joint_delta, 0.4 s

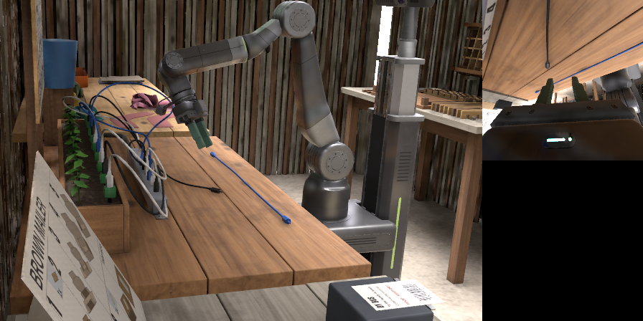R joints 1 26 77 24 99 36, 461 23 917, -35 40 -85, -64 -77 -10, 36. Torso joints 277. Base. Camera 843 1543 1275, -30 -92 -25, -95 30 5

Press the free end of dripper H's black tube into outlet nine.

R503565531634449572500 B500500500
